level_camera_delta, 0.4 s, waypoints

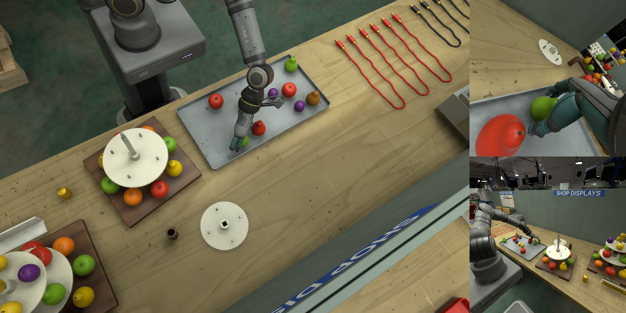R 74 877 423, 0 100 0, -46 0 -89, 64, tips 12 1 105, 18 77 106, 3 77 105. Base. Camera 909, 6 92 38, 100 -6 0

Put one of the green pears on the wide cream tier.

R500502500500500500495t500504500i500495500m500494500 B500500500
